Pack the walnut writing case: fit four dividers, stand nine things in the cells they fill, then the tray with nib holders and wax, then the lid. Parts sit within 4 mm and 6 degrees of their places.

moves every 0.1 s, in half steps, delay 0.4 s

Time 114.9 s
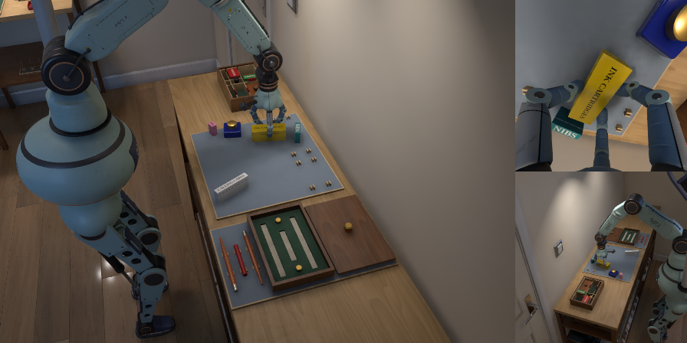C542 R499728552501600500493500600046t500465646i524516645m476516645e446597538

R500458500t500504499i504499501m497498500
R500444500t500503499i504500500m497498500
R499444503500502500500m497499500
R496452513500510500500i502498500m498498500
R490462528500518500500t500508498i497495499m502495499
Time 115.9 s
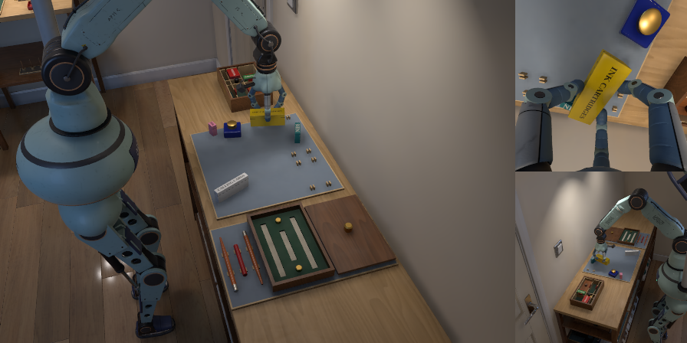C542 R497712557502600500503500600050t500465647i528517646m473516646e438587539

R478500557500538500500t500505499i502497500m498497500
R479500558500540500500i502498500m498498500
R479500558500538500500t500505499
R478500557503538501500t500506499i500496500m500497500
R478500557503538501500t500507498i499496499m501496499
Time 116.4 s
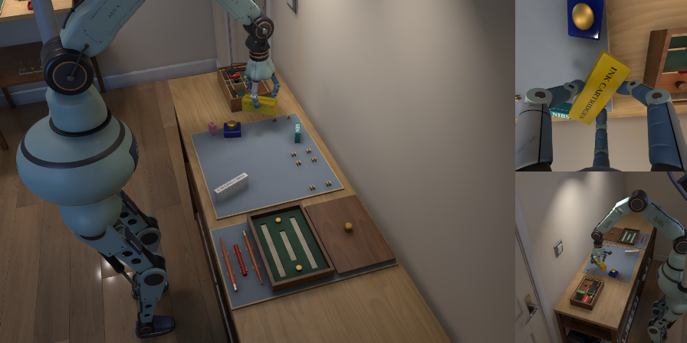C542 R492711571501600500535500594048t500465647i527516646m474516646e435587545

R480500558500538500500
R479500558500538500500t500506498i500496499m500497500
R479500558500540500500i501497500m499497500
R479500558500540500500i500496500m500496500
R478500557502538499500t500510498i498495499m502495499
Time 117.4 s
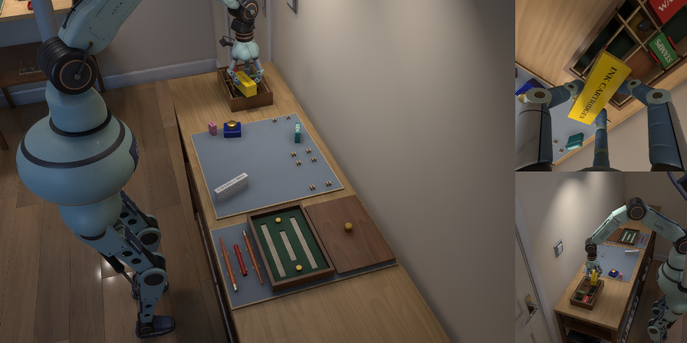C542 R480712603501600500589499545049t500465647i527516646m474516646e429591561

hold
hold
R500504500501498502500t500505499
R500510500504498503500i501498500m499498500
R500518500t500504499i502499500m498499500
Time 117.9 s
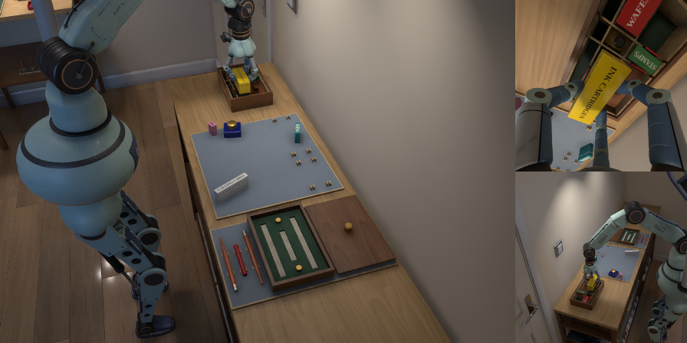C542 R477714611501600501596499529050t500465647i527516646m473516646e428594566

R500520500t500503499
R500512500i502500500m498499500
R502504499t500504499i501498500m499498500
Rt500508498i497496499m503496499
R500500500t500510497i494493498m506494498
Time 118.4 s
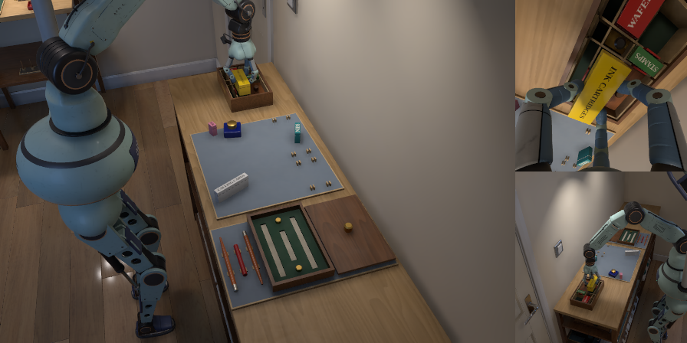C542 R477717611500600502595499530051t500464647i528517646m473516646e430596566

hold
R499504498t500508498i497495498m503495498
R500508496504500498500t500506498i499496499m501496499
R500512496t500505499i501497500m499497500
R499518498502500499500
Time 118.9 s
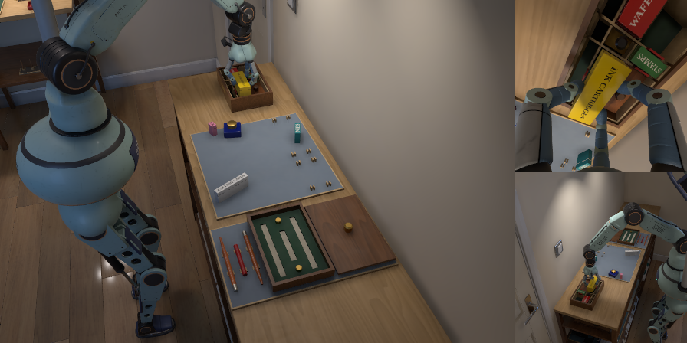C542 R477718611500600502595499530049t500465646i527516646m474516646e430596566

R500524500t500509498i497495499m502495499
R500524500
R500514500t500507498i498495499m502495499
Rt500506498i500496499m500496499
Rt500505499i500497500m499497500
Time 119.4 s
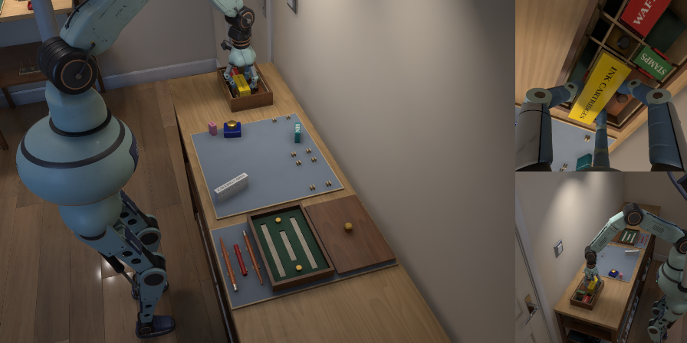C542 R477722610501600504595498530050t500465647i528517646m473516646e431597566

Rt500505499
Ri499497499m501497499
Rt500502500i500499500m501499500
Rt500499500i501500500m499500500
Rt500497500i503501500m497501500
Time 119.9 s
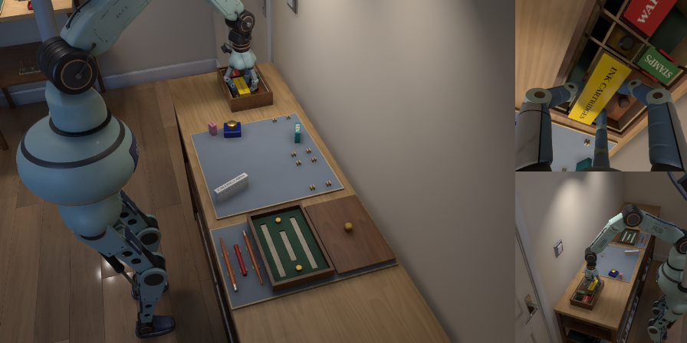C542 R477724610501600504595498530050t500465646i528517646m473516646e432599567

Rt500495500i505502500m495502500
Ri504502500
Rt500497500
Rt500501500i502501500m497501500
Rt500501500i502501500m497501500
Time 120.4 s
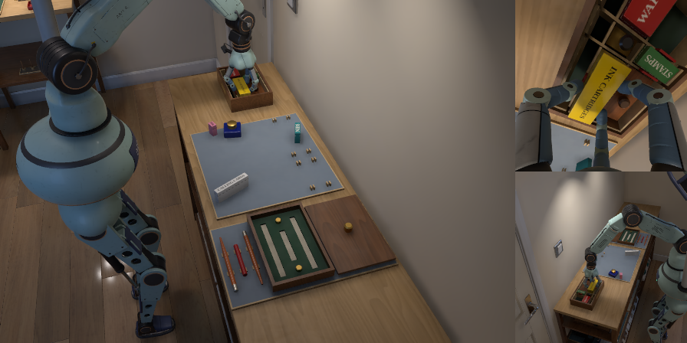C542 R477724610501600504595498530055t500462646i530518646m471518646e432599567

hold
hold
R500496500t500497500i503501500m497502500
R500490500
R500482500
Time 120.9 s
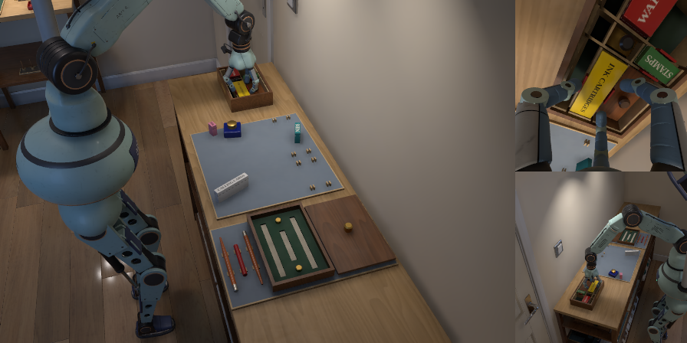C542 R477724610501600504595498530062t500461646i533520646m467520646e431599567

R500478500
R500486500
hold
R500500500
hold
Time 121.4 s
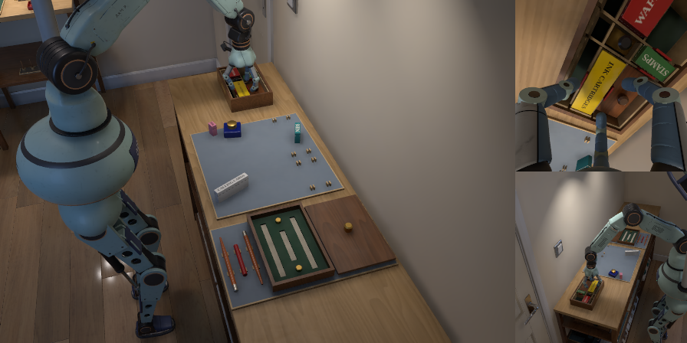C542 R477721610501600504595498530068t500458646i536521646m464521646e430597566

R503498496t500506500i495497500m505497500
R512490485500502500500t500512500i490494500m510494500
R524482467500506500500t500512500i490494500
R541484445498510501500t500501500i498499500m502499500
R555492428498512501500t500505498i493496498m506496498
R562498420498512501500t500501500i498499500m501499500
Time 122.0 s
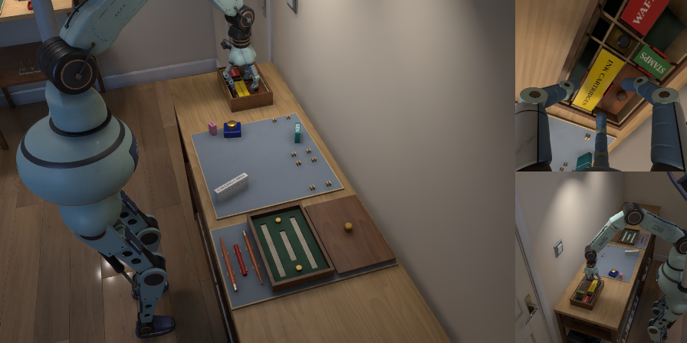C542 R478719609501600504596498529059t500463646i532519646m468519646e431596565

R563500418498514501500t500507499i493496499m506496499
R561500418497514499500t500508498i491495497m509495497
R563500418497514499500t500500501i499500500m501500500
R562500420497512499500i503502502m498501502
R560502421497512499500
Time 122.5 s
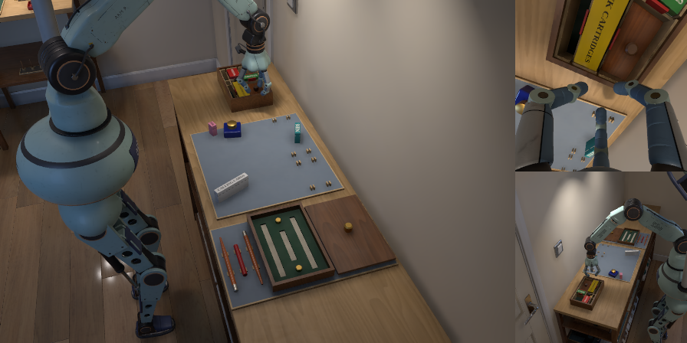C542 R491717592501600503598499520043t500470646i525514646m474515646e436595557

R561500418497514499500i503502501
R561500418498514501500
R560502421498512501500
R557504428497512499500
R545514443499510498500
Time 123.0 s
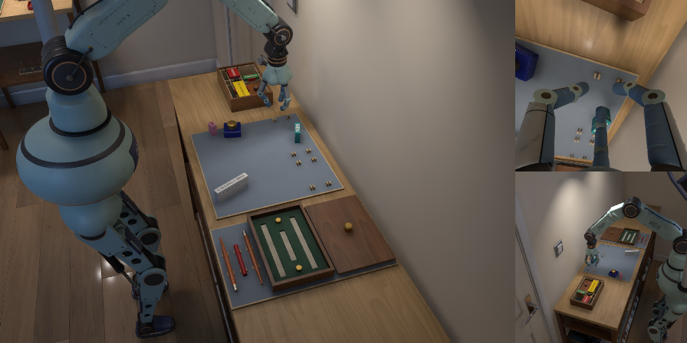C542 R508717570501600501600499507040t500472647i524514647m476514647e444599546

R529522460499506498500
R515516481
R504506495
hold
hold
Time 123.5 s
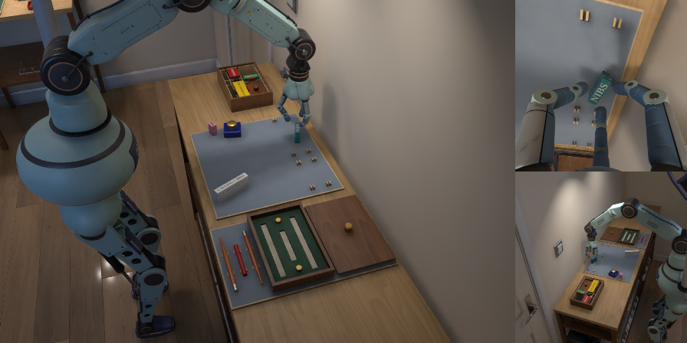C542 R522719550500600500600500496041t500471647i525514646m475514647e452606535

R500512500499500498500
R499526498
R499532498
R500528500
R500518500
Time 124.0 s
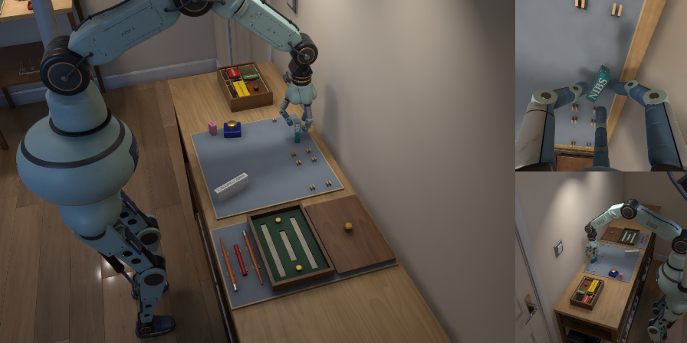C542 R524721549501600500600499496041t500471647i525514646m475514647e453608534

hold
hold
hold
Rt500505500i492495500m505497500
hold
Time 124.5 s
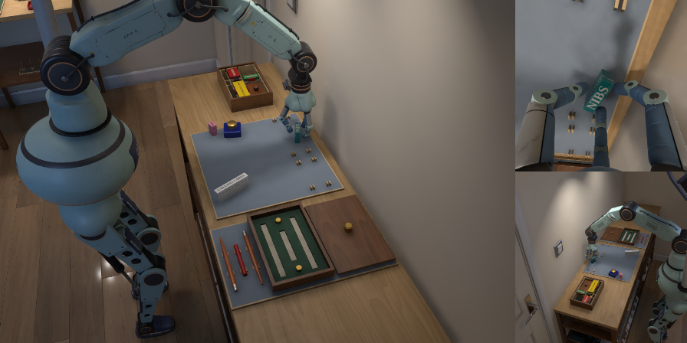C542 R523728549502600499600498496041t500471647i525514646m475514647e455612535

Rt500506500i496497500m505497500
Rt500505500i496498500m505497500
Rt500502499i498499499m502499499
Rt500505498i493496497m507496497
Rt500508497i489493495m511494495
Rt500510496i488493494m512493494
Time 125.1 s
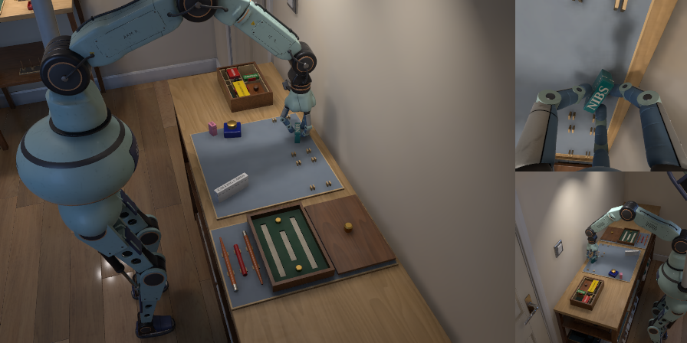C542 R523728549502600499600498496029t500477647i518511647m480511647e454612535

Ri491494496m508494496
Rt500511496i495493497m504494498
Rt500510496i495494497m505495497
hold
hold
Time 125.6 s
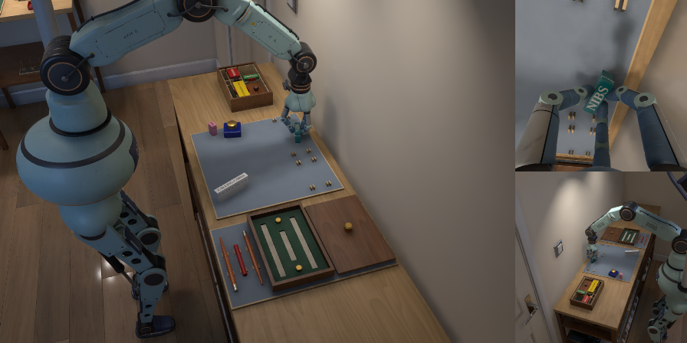C542 R523728549502600499600498496016t500479646i510509644m490508644e455612535

R500478500t500509496i496494497m503495497
R500456500
R500442500m502495498
R497444504
R485454519500498500500i495493497m503494498
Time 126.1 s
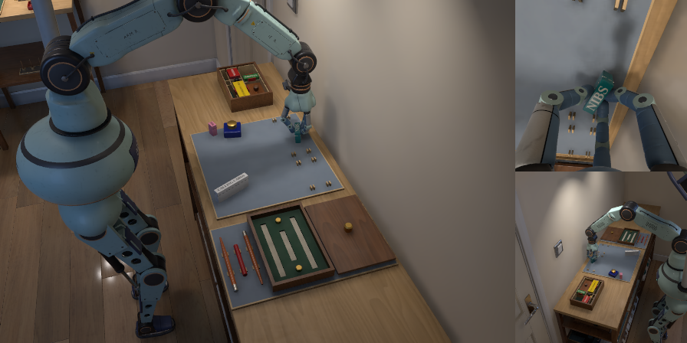C542 R523727549501600499600499496014t500480646i509509644m491509643e455612535

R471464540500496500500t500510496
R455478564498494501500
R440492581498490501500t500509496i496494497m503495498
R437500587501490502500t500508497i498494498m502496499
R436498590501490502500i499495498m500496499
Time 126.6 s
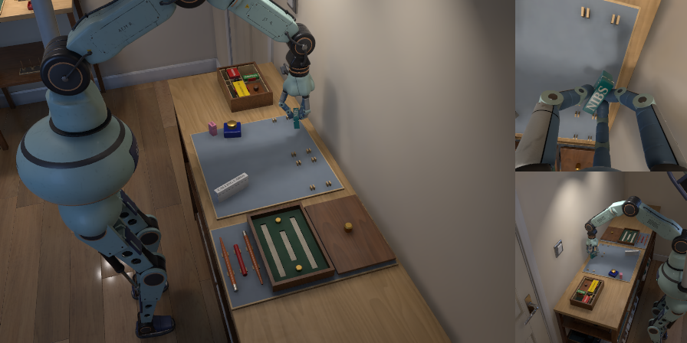C542 R521714551502600500600498497014t500480646i509508644m491508643e450603535

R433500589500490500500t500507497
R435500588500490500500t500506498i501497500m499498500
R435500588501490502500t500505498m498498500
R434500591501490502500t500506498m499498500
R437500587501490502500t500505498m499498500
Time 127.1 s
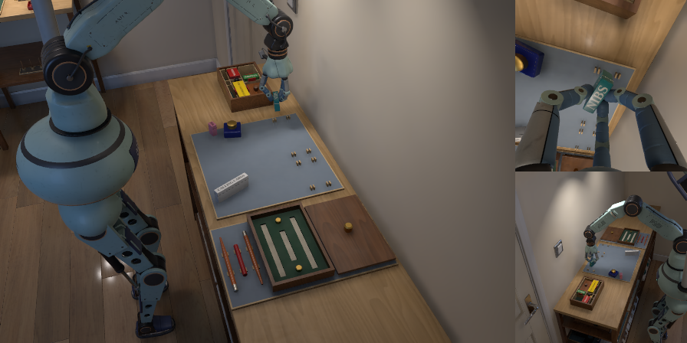C542 R505712574502600499600498506014t500479647i508508644m491508644e442596545

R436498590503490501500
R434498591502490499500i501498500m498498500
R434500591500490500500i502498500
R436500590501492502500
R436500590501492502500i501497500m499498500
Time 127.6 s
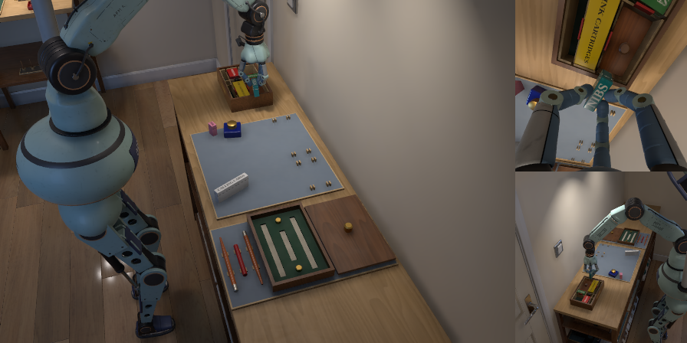C542 R487712598501600499599499515015t500479647i508508644m490509644e433593558

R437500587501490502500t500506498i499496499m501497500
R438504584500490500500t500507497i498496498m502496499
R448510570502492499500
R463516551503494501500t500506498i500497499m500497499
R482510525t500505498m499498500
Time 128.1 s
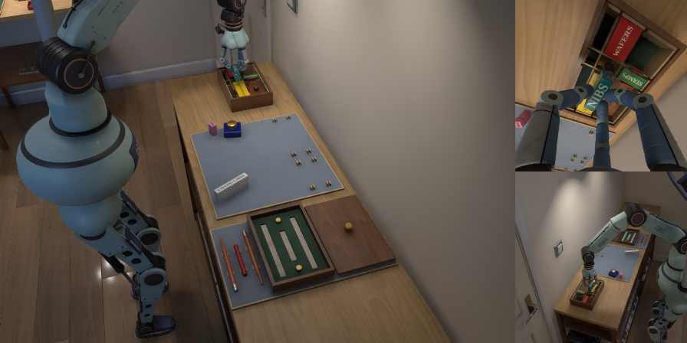C542 R469712623501600500597499524016t500479647i509509644m489509644e424594571

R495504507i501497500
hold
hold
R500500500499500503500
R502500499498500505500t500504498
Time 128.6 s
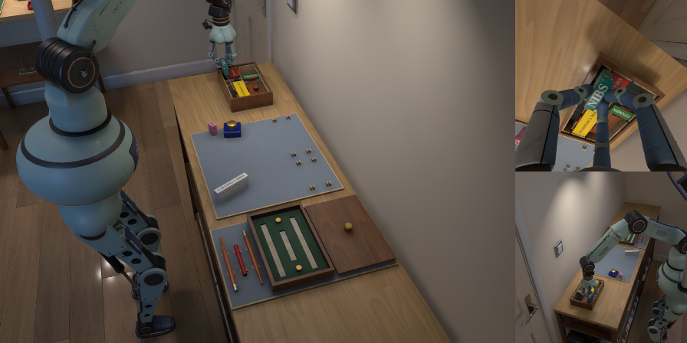C542 R459714637501600500596499529015t500479647i508508644m490509644e419599579

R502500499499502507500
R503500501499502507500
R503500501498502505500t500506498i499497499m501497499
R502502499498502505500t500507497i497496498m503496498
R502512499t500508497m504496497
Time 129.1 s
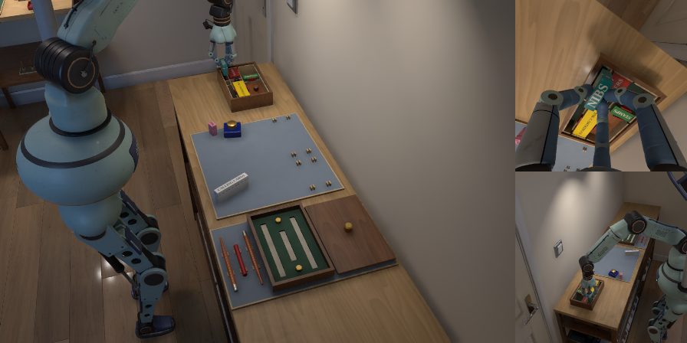C542 R459714637498600500596502528016t500479647i509508644m490509644e420600580

R500522500499500503500t500508497i496496498
R500516500i497496498m503496498
R500506500
Ri499495498m501496499
hold
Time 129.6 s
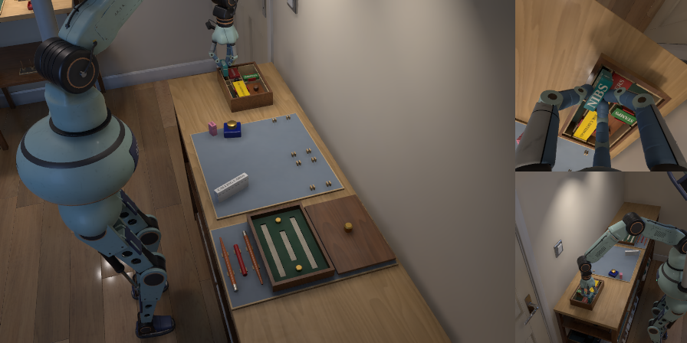C542 R460717637494600499596506527014t500479646i508508644m491509643e422603580

Ri500496500m500497500
R500504500503500501500
R498506501504500503500i499496499
R500508500504498503500t500506498i500496499
R500510500504498503500t500505499i501497500m499498500
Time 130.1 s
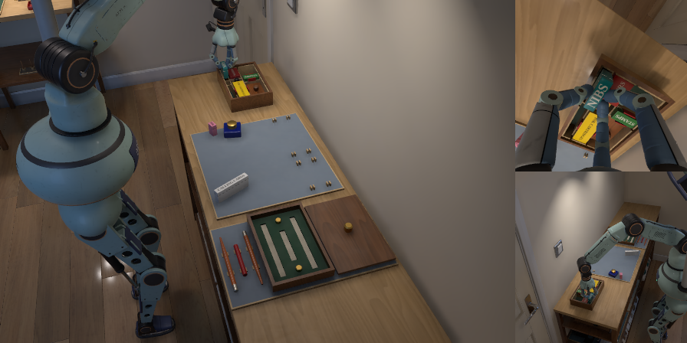C542 R460717637494600499596507527014t500479646i508508644m491509644e422604581

R500516500i502498500m498498500
R500520500t500504499i503498501m497499501
R500514500t500503499i503498501m496499501
R500506500i504499501m496499501
Rt500502499m496499501
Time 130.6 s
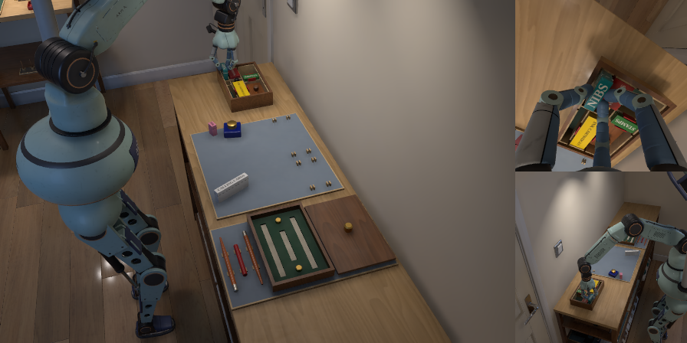C542 R459720637491600502596508529015t500479647i509509644m490509644e423605581

Rm497500501
Rt500501499i502499500m498500500
Rt500501500i500499500m501500500
Rt500499500i500501500m500500499
Rt500497500i502502500m498501500
Rt500494500i504502500m496502500
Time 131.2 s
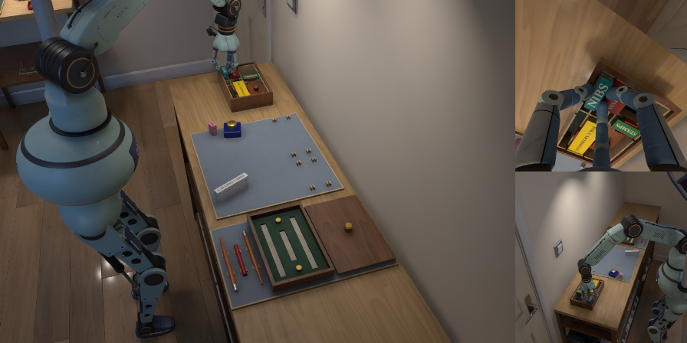C542 R459722637491600502596508528020t500479647i512509645m486510646e423606581

Ri508503501m494502501
Rt500498500i508502501m495502501
Rt500501500i506501501m496501501
Rm497500501
hold
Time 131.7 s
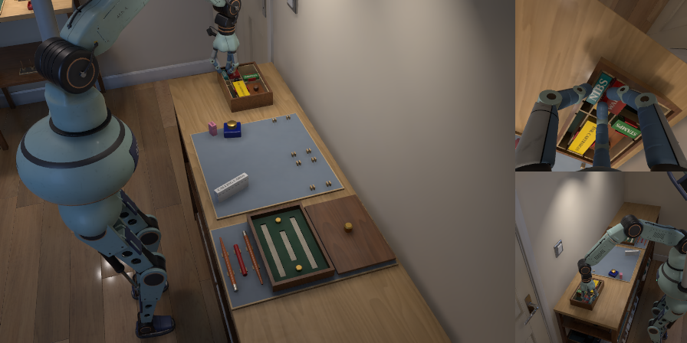C542 R459722637491600502596508529024t500476647i513511645m485511645e423606581

Ri501500500
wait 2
R500496500t500498499i503501500m497502500
R500492500
R500488500
R500486500t500499500
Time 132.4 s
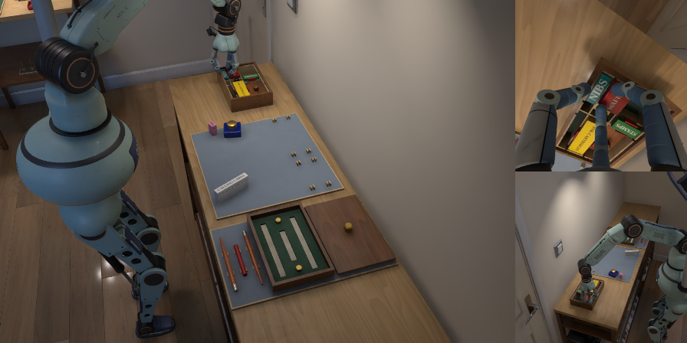C542 R459722637492600502596508529034t500475647i521513646m479512647e423606581

R500488500
hold
hold
hold
R502494474500506500500t500499500i501501500m499500500
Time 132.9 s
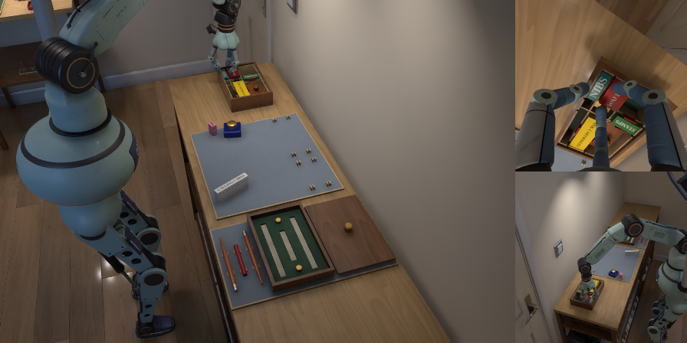C542 R459719637492600502596508529040t500472646i524514647m476514647e423605580

R504488444499512498500
R508490419497516499500
R508496403497520499500
R509500396497524499500
R509500392497524499500
R507500393496522497500
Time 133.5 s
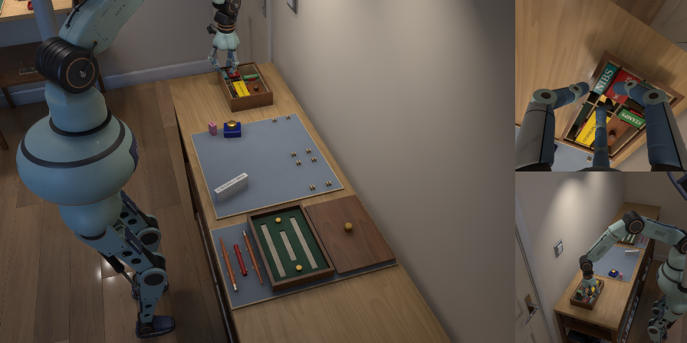C542 R460718631492600502597507524041t500472646i525514647m475514647e423600577

R508500394496522497500
R508500394497524499500
R510500393497524499500
R509498396497522499500
R509498392495524498500
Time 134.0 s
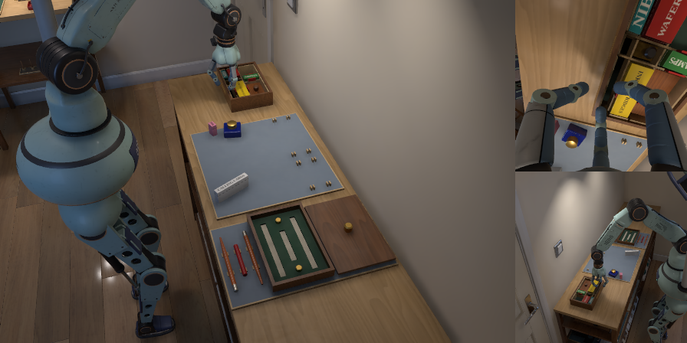C542 R462717603494600502600506503042t500471646i525515647m475514647e425588563

R508500394495524498500
R509500396497522499500
R509500396499522498500
R508500394496522497500
R507500393496522497500
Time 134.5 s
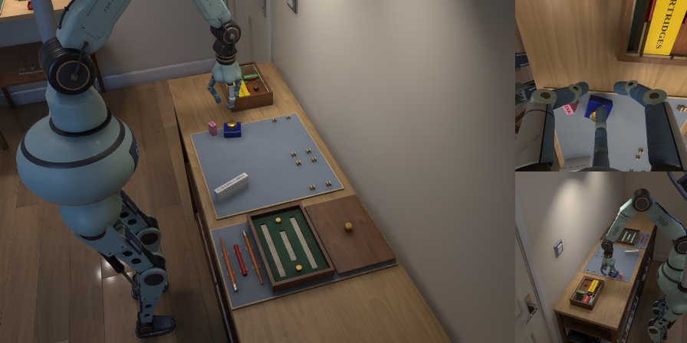C542 R465717571496600501598504478042t500471646i525515647m475514647e428580545

R510500393497524499500
R510500393497524499500
R510500393497524499500
R508500394496524497500
R508500394498522496500
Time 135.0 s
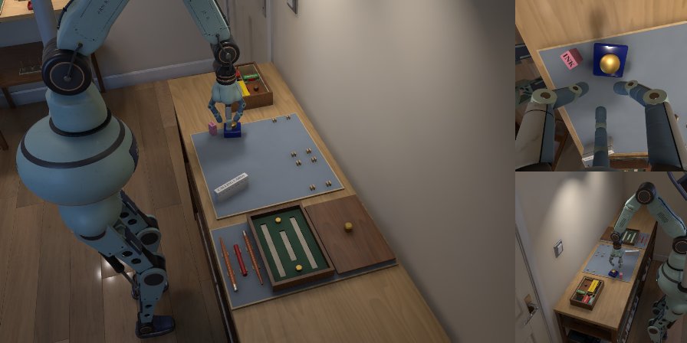C542 R467717544497600501592503460042t500471646i525515647m475514647e430577533

R511500395499522498500
R510502393497524499500
R509502396497524499500
R509504401496522497500
R507514422496516497500
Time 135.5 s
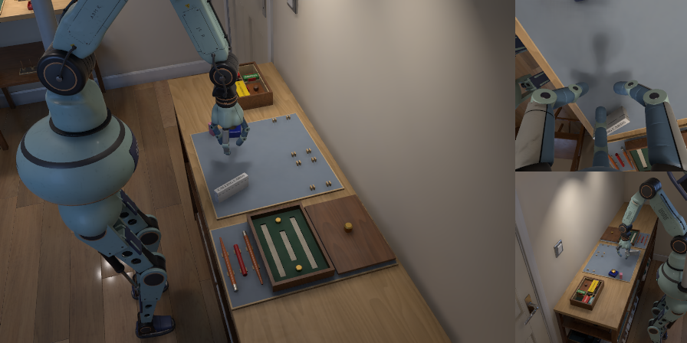C542 R470717512499600501579501439042t500471646i525515647m475514647e432577513

R506522447499510498500
R503516476
R501506493498502501500
hold
hold
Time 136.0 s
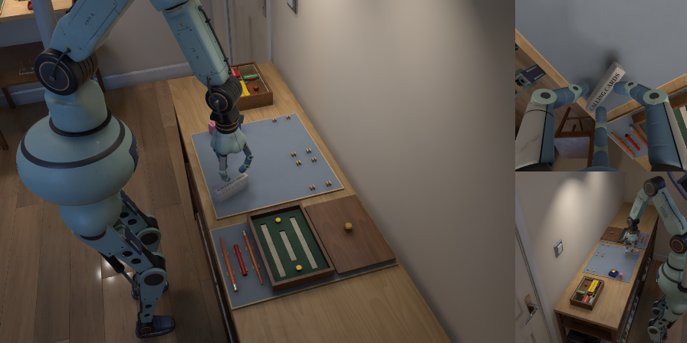C542 R472719487501600500566500425042t500471646i525515647m475514647e434580500

R500512500498500496500
R500526500500500496500
R500532500
R500528500
R500516500
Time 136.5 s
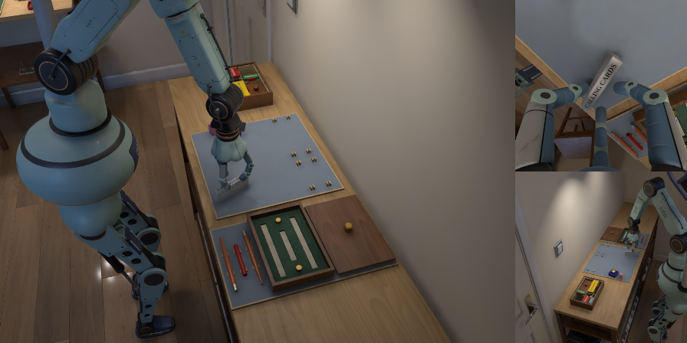C542 R472721485500600499565499424042t500471646i525515647m475514647e434581500

R500506500
hold
hold
Rt500505500i495497500m505498500
Rt500510500i491495500
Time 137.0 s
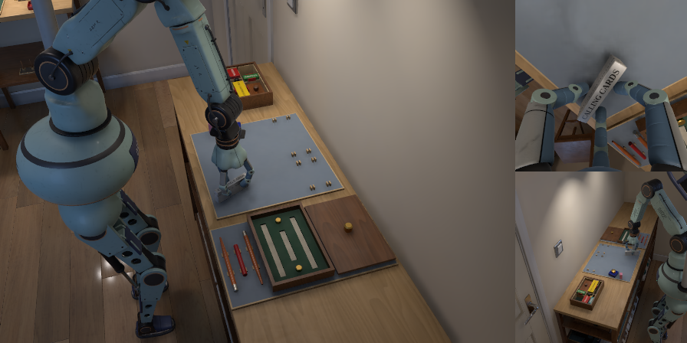C542 R472727485502600499565498424042t500471646i525515647m475514647e438585498

Rt500504500i496497500m505498500
Rt500505500i495497500m505497500
Rt500501500i499499500m501499500
Rt500505499i494497498m505497498
Rt500508497i490494495m509495495
Rt500510496i488493494m511493494
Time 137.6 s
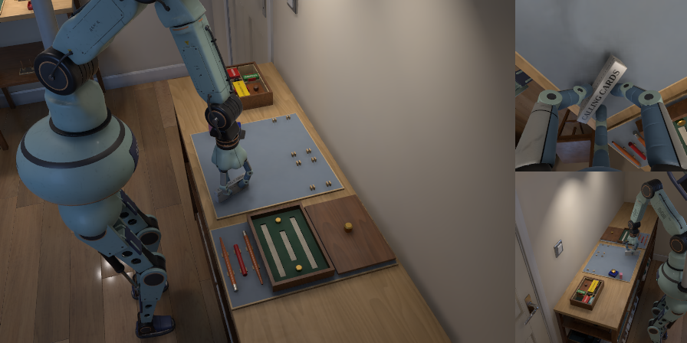C542 R472727485502600499565498424029t500478646i519511647m479512647e438585498

Ri491493495
Rt500511495m506494497
Ri496493497m503495498
Rm503494498
Ri496492497
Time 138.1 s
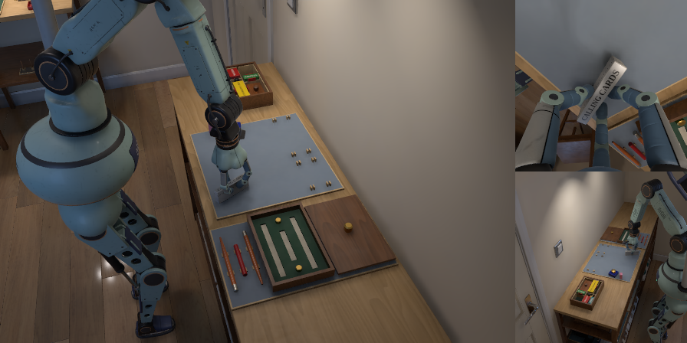C542 R472727485502600499565498424019t500480646i512509645m487509644e438585498

R500496500
R500478500
R500458500t500510496i493494496m506495497
R500446500
R500444504
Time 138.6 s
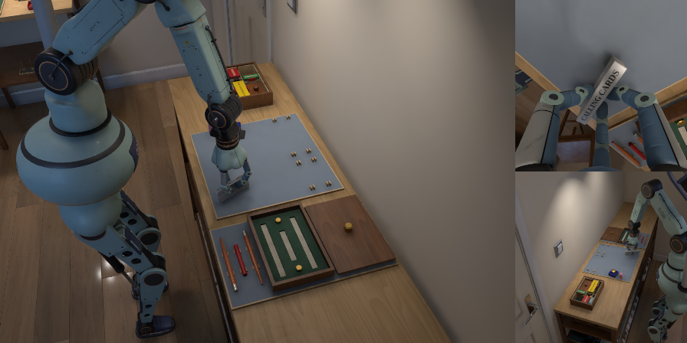C542 R472728485502600499565498424018t500480646i512509644m487509644e438585498

R498452526500494500500
R497464551500486500500
R497480581501478502500
R496492601501472502500
R496500608500470500500
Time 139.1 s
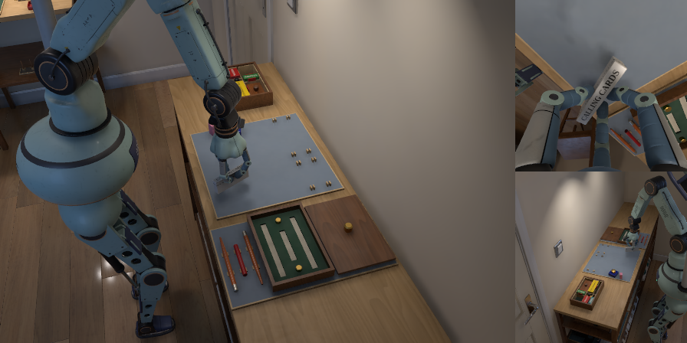C542 R472715486503600499566498425017t500481646i511509644m488509644e429576502

R497500612500470500500
R496500610501470502500
R496500610503470501500
R496500610503470501500
R495502611502470499500
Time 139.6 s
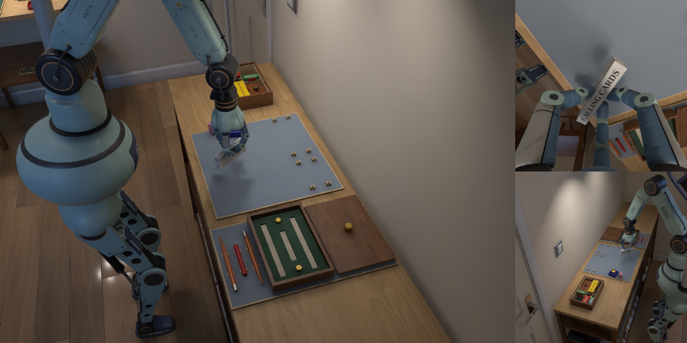C542 R472711511502600499582498442017t500481646i511509644m489509644e427573517

R495502611502470499500
R496500610501470502500
R497500612501470502500i495492496m504494497
R497500612503470501500
R497500612502470499500
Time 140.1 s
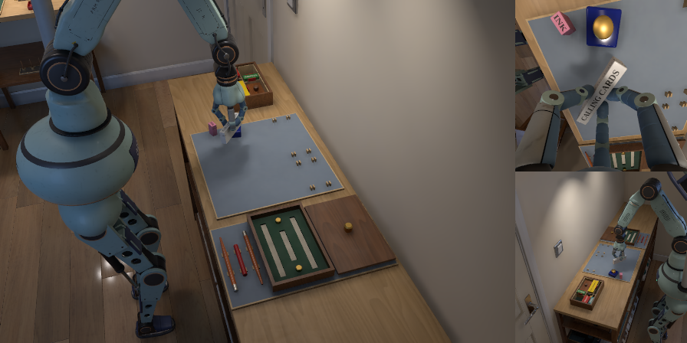C542 R470712538502600500594498465017t500481646i511509644m489509644e426573529

R496500613502470499500i494494496m505495497
R496500613503470501500
R497500612503470501500
R498500609502470499500
R497502603502470499500
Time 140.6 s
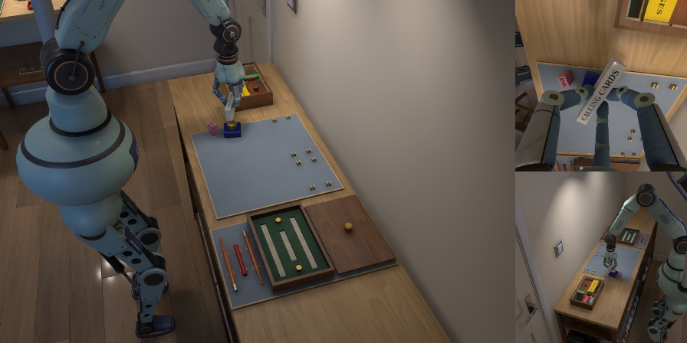C542 R469712569502600500600498493016t500480646i511509644m489509644e425577545

R496510588503476501500
R497516564503484501500
R498512535502490499500
R500504509
hold
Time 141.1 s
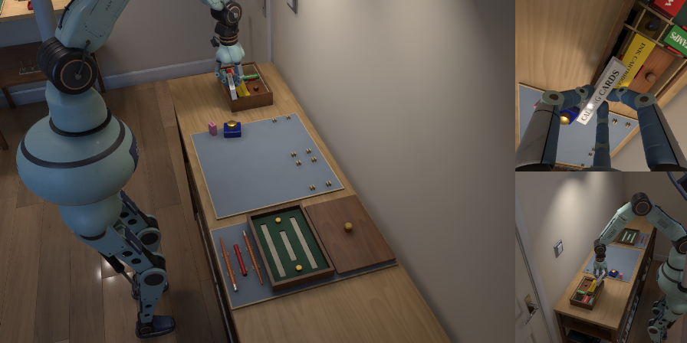C542 R468712599502600501598498521016t500481646i510509644m489509644e424584560

hold
R500500500499500503500
R500500500498500505500
R500500500499500507500
R502500499499500507500
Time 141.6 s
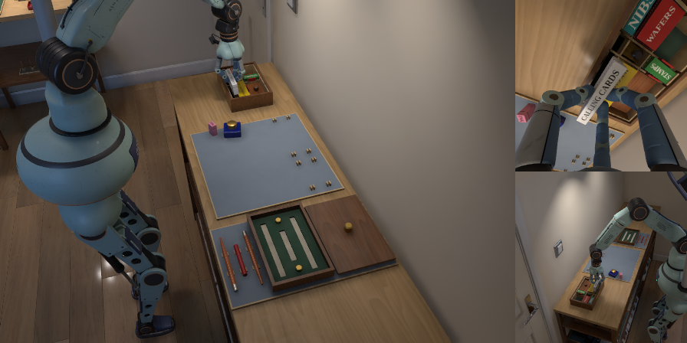C542 R468714608502600502596498529016t500481646i510509644m489509644e424588564

R502500499498500505500
R501500502498500505500
R501500502498500505500
R500500500498500505500
R500504500498500505500
